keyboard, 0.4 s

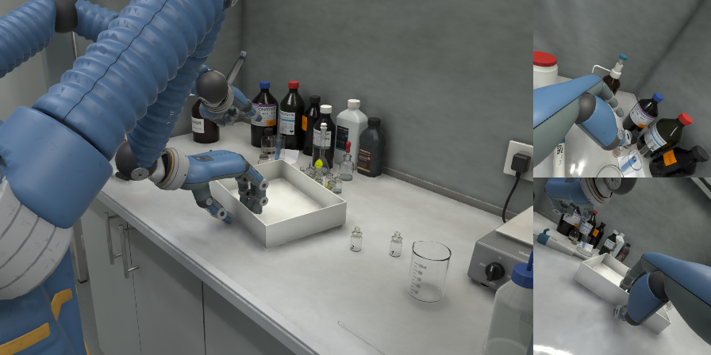R -67 556 1110, 35 90 26, 74 -44 52, 32, tips 26 46 198, 37 104 200, 7 104 199, -22 105 194. L -55 447 1540, 61 57 55, 70 -7 -71, 25, tips 27 -39 198, 28 -111 200, 11 -70 120, -18 -65 106. Camera 595, 0 39 92, 100 -1 0

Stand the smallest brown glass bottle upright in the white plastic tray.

R> x10 thumb 0 4 0 index 0 -7 -1 middle 0 -5 0 ring 0 -7 0
